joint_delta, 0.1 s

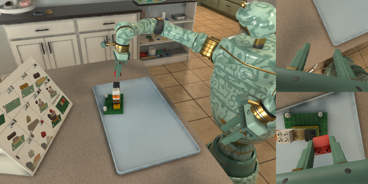R joints 123 61 -101 92 -124 112 8, 544 -390 154, 19 -6 -98, -25 -97 1, 31. L joints 77 59 -36 134 -125 111 -12, 427 195 187, 40 -41 -82, -71 -71 0, 50. Torso joints 284. Base. Camera 923 513 707, -40 -72 -57, -88 48 0

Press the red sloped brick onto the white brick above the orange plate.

R502488503486524488405469 B500500500
